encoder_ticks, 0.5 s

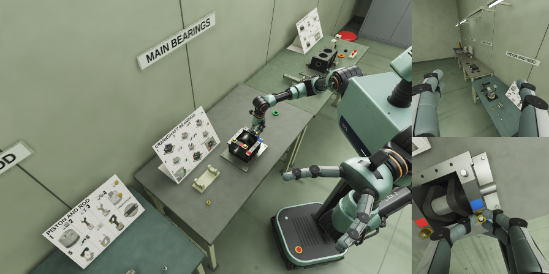R joints -13 47 109 45 -90 170, 367 -419 174, 0 0 -100, -91 -41 0, 7, tips 0 -14 145, 12 10 146, -12 10 146. L joints 77 16 118 1 -115 90, 556 350 878, 95 25 -17, 25 -97 -6, 126, tips 0 75 145, 12 -74 147, -12 -74 147. Torso joints 919. Base. Camera 755 508 1315, -5 -64 -77, -99 16 -7
1906,2581,3284,2563,1021,3978,7,0,-14,145,12,10,146,-12,10,146,2921,2224,3394,2057,741,3077,126,0,75,145,12,-74,147,-12,-74,147,919,0,0,2048

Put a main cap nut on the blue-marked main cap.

1906,2581,3283,2564,1019,3394,24,0,-22,146,12,19,147,-12,21,147,2921,2224,3393,2057,741,3077,126,0,75,145,12,-74,147,-12,-74,147,919,0,0,2048
